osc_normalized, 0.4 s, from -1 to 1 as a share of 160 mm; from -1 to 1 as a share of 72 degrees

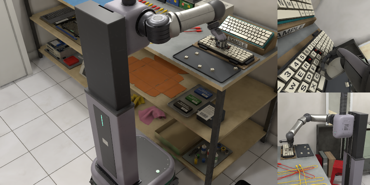R 536 -148 26, 1 -1 -100, -12 -99 1, 0, tips 15 32 89, 16 47 90, 5 37 63, -8 34 56. Base. Camera -784 -1043 976, 50 60 -62, 75 -66 -4

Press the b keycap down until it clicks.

[-0.002, 0.001, -0.032, 0.000, 0.000, 0.000, 1.00, 0.000, 0.008, -0.002, 0.000, 0.000, 0.000, 0.000, 0.001, -0.021, 0.000, 0.000, -0.015, 0.000, 0.000, 0.000]
